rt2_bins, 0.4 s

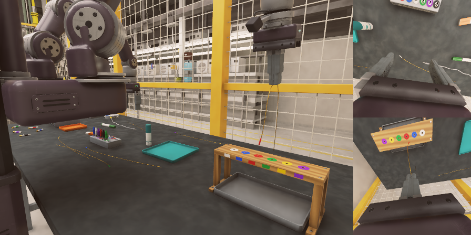R 382 -470 295, 17 -1 -99, 6 100 0, 0. L 455 243 158, 0 0 -100, 0 100 0, 94. Base. Camera -174 -625 295, 74 65 -19, 66 -75 -1

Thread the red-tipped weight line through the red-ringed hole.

0 128 128 128 128 128 128 250 128 128 128 128 128 128 0 128 128 128
